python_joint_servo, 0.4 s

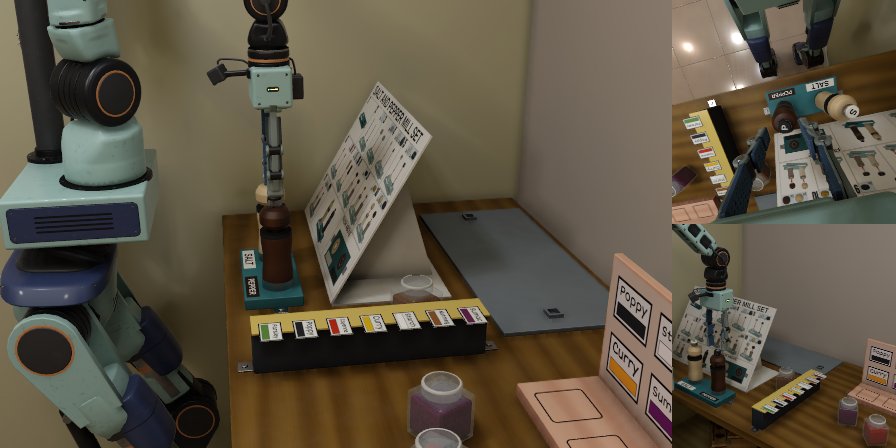R joints 137 7 125 138 -9 46 172, 302 -77 211, 0 -1 -100, -4 100 -1, 52. Torso joints 375. Base. Camera 235 -1287 599, 13 92 -36, 99 -14 -1
arm.servo_j([2.396, 0.130, 2.182, 2.414, -0.160, 0.811, 3.006])
arm.gripper.move(0.052)
torso.move(0.375)
base.move(0.000, 0.000, 0.000)

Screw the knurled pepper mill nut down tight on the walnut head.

arm.servo_j([2.726, 0.211, 2.541, 2.325, -0.152, 1.004, 3.010])
arm.gripper.move(0.060)
